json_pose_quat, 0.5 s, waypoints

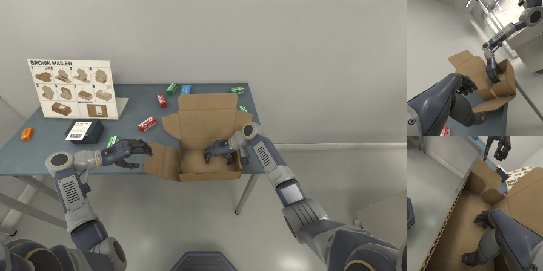R 519 -63 16, 1 1 -100, 14 99 1, 77, tips 15 -1 124, 22 92 125, 5 90 124, -12 92 122, -28 94 107. L 462 232 128, 28 -51 -81, -39 71 -58, 58, tips 15 -11 125, 21 -83 125, 4 -83 126, -12 -84 122, -28 -86 110. Base. Head 0 50. Camera 106 2 690, 64 0 -76, 0 -100 0
{"right": {"position": [0.519, -0.063, 0.016], "rotation": [0.005, 0.070, 0.998, 0.004], "gripper": 0.077, "thumb": [0.015, -0.001, 0.124], "index": [0.022, 0.092, 0.125], "middle": [0.005, 0.090, 0.124], "ring": [-0.012, 0.092, 0.122], "little": [-0.028, 0.094, 0.107]}, "left": {"position": [0.462, 0.232, 0.128], "rotation": [0.077, -0.234, 0.922, -0.297], "gripper": 0.058, "thumb": [0.015, -0.011, 0.125], "index": [0.021, -0.083, 0.125], "middle": [0.004, -0.083, 0.126], "ring": [-0.012, -0.084, 0.122], "little": [-0.028, -0.086, 0.110]}, "base": [0.000, 0.000, 0.000], "head": [0.001, 0.872]}

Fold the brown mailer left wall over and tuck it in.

{"right": {"position": [0.517, -0.065, 0.003], "rotation": [0.000, 0.070, 0.998, 0.005], "gripper": 0.073, "thumb": [0.015, 0.003, 0.125], "index": [0.021, 0.090, 0.126], "middle": [0.004, 0.092, 0.125], "ring": [-0.012, 0.092, 0.121], "little": [-0.028, 0.094, 0.108]}, "left": {"position": [0.478, 0.272, 0.113], "rotation": [0.071, -0.241, 0.928, -0.276], "gripper": 0.057, "thumb": [0.015, -0.011, 0.124]}, "head": [-0.003, 0.869]}
